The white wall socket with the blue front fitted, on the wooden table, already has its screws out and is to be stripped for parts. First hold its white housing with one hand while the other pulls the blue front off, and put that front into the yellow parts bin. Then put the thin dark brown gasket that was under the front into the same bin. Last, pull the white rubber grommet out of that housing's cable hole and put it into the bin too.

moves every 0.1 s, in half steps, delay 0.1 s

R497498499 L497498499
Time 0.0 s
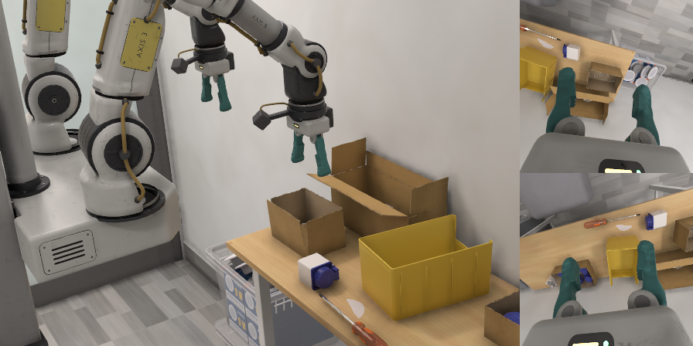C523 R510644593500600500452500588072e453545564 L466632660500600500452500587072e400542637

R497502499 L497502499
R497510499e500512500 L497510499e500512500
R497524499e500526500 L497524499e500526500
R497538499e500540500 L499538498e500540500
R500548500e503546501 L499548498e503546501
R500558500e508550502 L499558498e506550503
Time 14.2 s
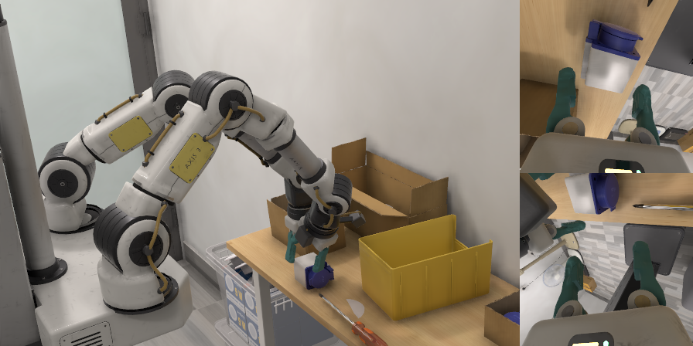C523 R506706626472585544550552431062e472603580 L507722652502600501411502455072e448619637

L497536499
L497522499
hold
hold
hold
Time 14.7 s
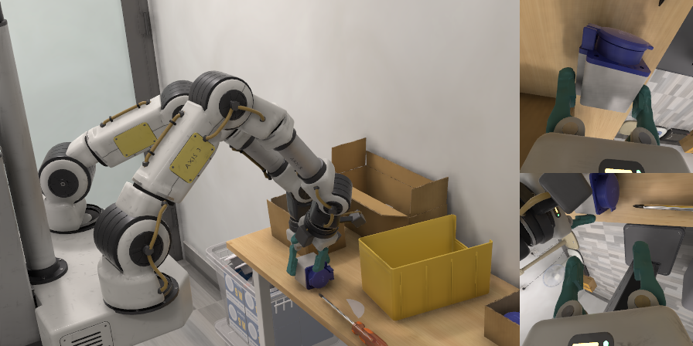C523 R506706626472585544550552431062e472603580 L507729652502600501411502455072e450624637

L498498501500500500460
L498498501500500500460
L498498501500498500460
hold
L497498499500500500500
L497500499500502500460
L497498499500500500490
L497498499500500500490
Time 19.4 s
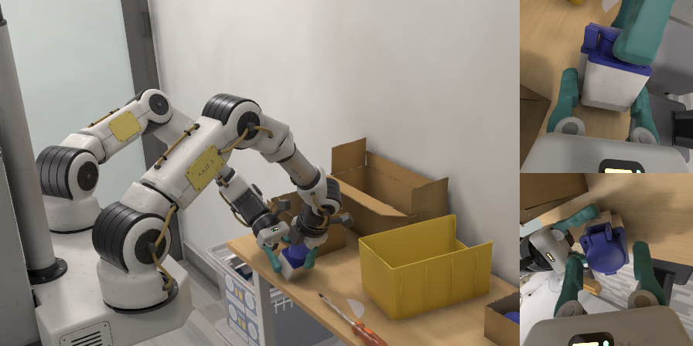C523 R502719653471585544547553430062e476618594 L500729658548553430417501444065e425641689

hold
hold
R499498498500502500460
R499498498500500500460
R499498498500500500460
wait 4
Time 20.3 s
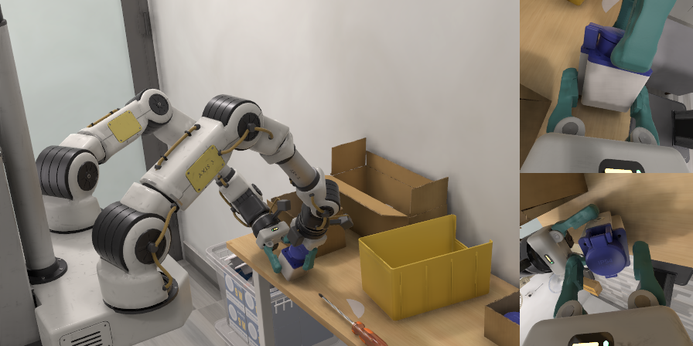C523 R502720653471585545547553430062e476619594 L500729658548553430417501444065e425641689

hold
R499498498500500500460
R499498498500500500490
R499498498500500500490
R499498498500500500490
R502490495
R507478487499500498500
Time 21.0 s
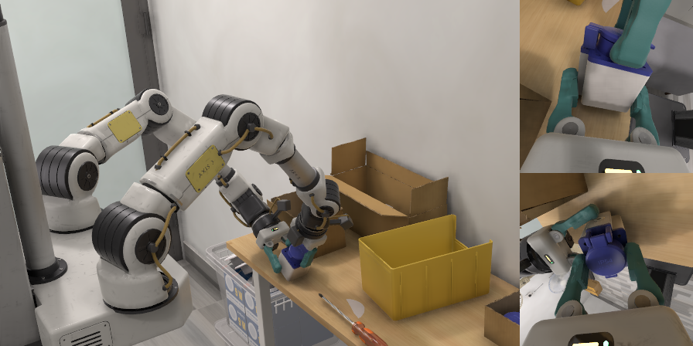C523 R502720653471585545547553429044e476619594 L500729658548552430417501444065e425641689

R510466481
R511462478
R513462477499500498500
R515464478500500496500
R526462472499500489500
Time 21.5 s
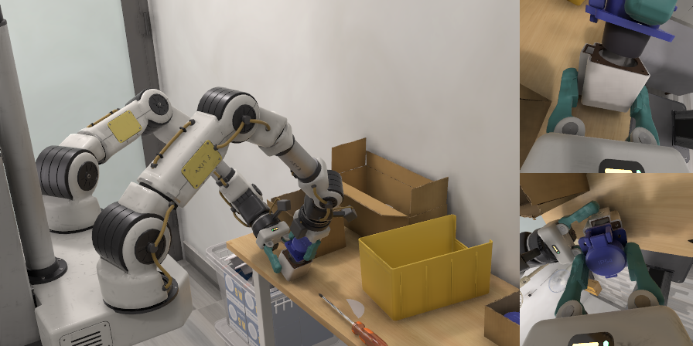C523 R505713649472585544547552429044e474614592 L500729658548552430417501444065e425641689

R542456464498500480500
R556448453496498472500
R564444447495498466500
R570442444495498462500
R571442443496498459500
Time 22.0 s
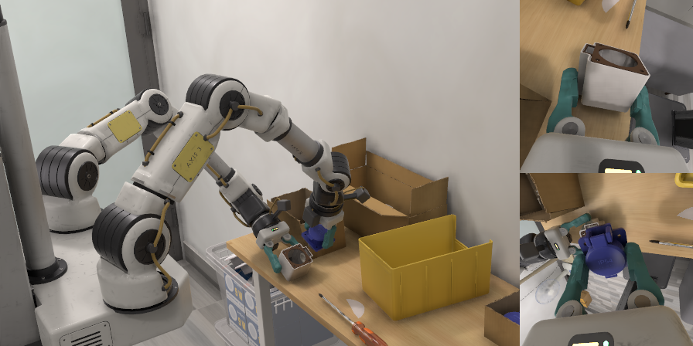C523 R515702641487590542556542429044e470605586 L500729658548552430417501444065e425641689

R573448446497498461500
R576454452495498462500
R582468462495498462500
R588482473497498461500
R594494481496498459500
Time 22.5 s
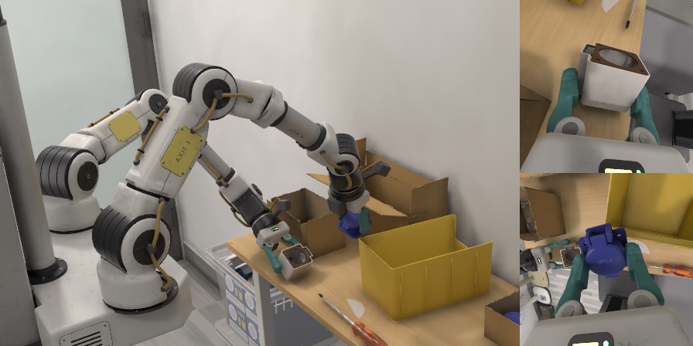C523 R534691629516591539567519429044e466599581 L500729658548553430417501444065e425641689

R596500484496500459500
R596504488496500459500
R597506490497500461500
R589506492497498465500
R573502492497498470500
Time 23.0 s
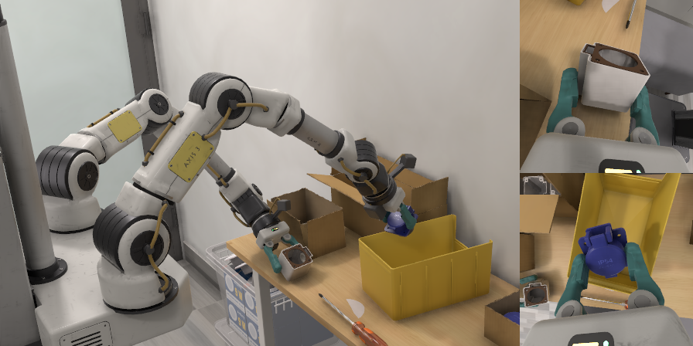C523 R557691625544582537571494429044e473605581 L500729658548553430417501444065e425641689

R549500494499500478500
hold
hold
R497500499
hold
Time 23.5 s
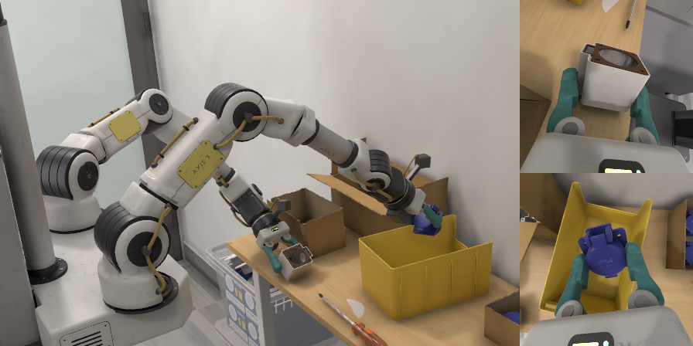C523 R568691625555575536569483430044e478609580 L500729658548553430417501444065e424641689

hold
hold
hold
R498500501
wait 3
R507526505498498501500
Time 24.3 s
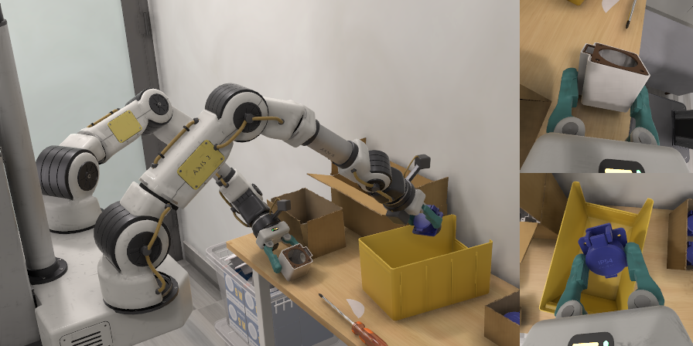C523 R568692625555575536569483430044e479609580 L500729658548553430417501444065e424641689

R517556511497498504500
R527584520498500505500
R532594521498500505500
R530596522496500505500
R528588519496498505500
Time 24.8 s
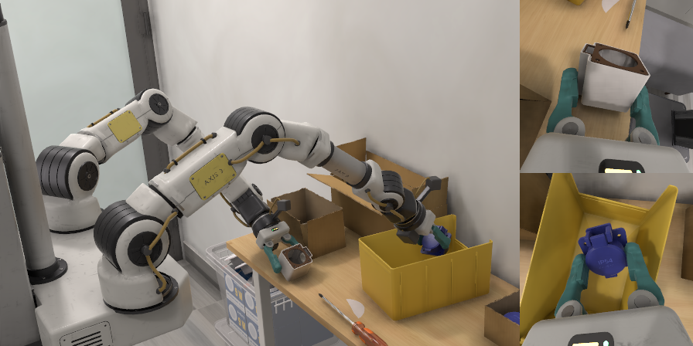C523 R574708629552578535570484431044e485622585 L500729658548553430417501444065e424641689

R522572515497500504500
R517556511499500503500
R513546511
R512540509499500503500
R507526505
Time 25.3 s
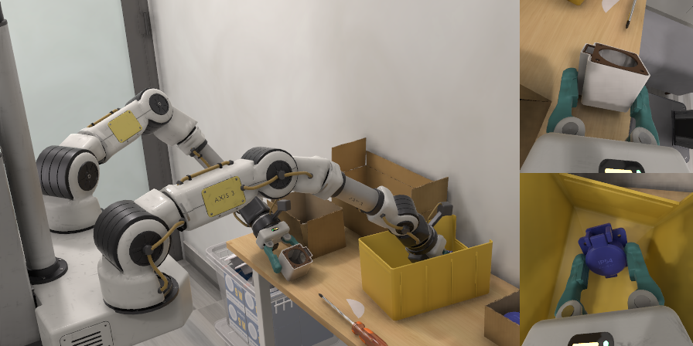C523 R579724632549580533571485431044e489642589 L500729658548553430417501444065e424641689

R501510502500500500500
hold
hold
R499498498500500500500
hold
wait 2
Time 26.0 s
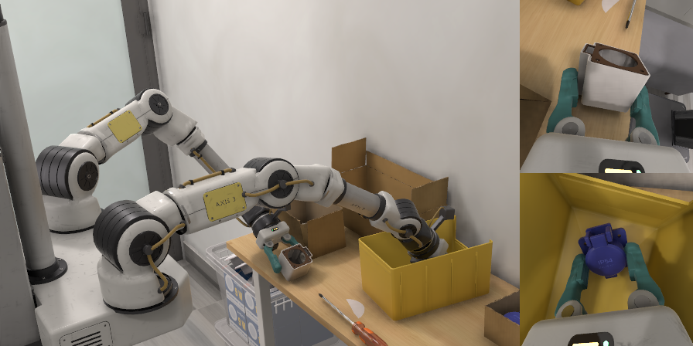C523 R580726633549580533571485431044e490647590 L499729658548553430417501444065e425641689

R499500498500500500514
hold
hold
hold
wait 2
R496496497
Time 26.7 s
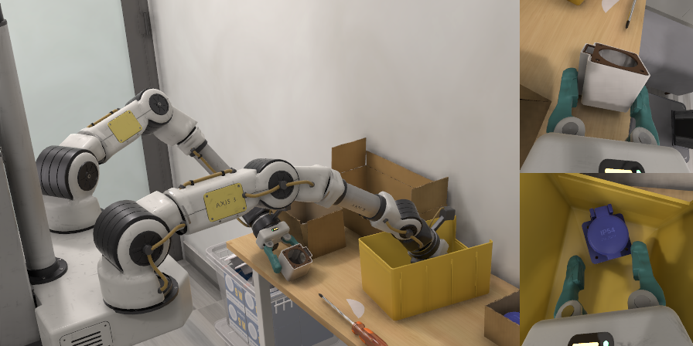C523 R580726633549581533571485431058e490648590 L499729658548553430417501444065e424641689

R490480494
R483460489502500499500
R475436484503500496500
R471422480504500495500
R465406478504500495500
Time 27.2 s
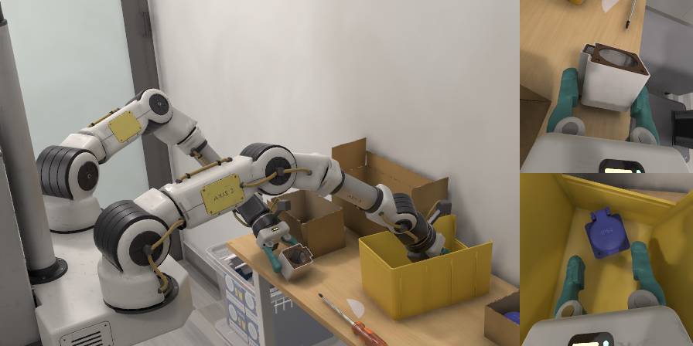C523 R577720631550580534571485431058e489638589 L500729658548553430417501444065e424641689

R462396475504500495500
R449394478504500500500
R436404483504500507500
R415436494503502519500
R396470506504502532500
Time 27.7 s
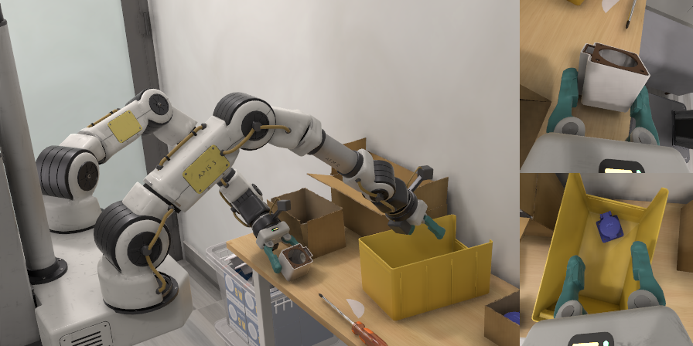C523 R567697627552577537570486430058e480612582 L500729658548553430417501444065e425641689

R388500516504502541500
R385510519503502544500
R387514523503502544500
R390518524503502544500
R395524530504500545500
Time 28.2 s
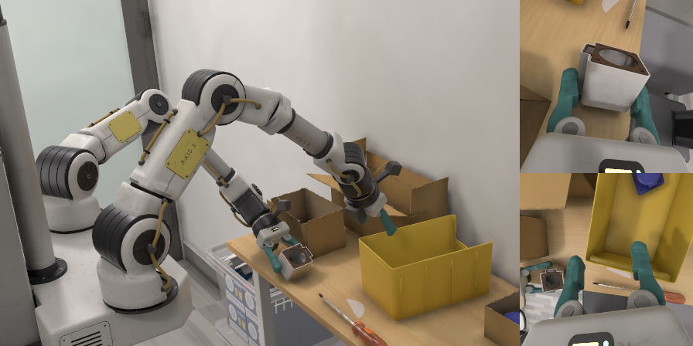C523 R541694630528588539570509429058e469602583 L500729658548553430417501444065e425641689

R403530535504500545500
R412540543503502544500
R419546549505502543500
R423550551505502543500
R428548551505502543500
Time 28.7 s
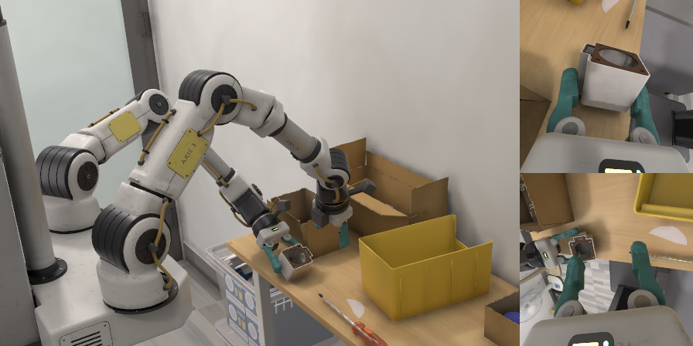C523 R519703639496591541561535429058e469605587 L500729658548553430417501444065e425641689

R435542544505502538500
R447532536503500530500
R468518520503500519500
R484506509
hold
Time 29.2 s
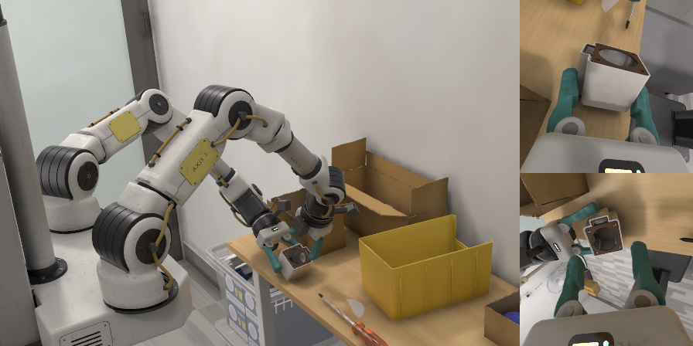C523 R505712649472585544548552429058e473613592 L500729658548553430417501444065e425641689

R499498498
hold
hold
hold
R501498497
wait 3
R496508502500500500460
R492516507500500500460
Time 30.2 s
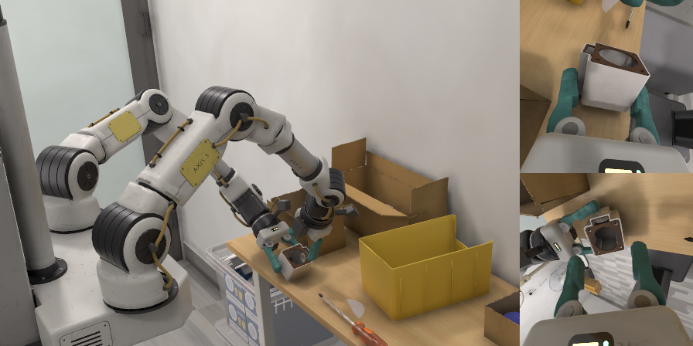C523 R505712649471585544547553430058e474614592 L500729658548553430417501444065e425641689

R490522510500500500460
R491522512
R491522512
R490522510502502499460
R491522512502502499476
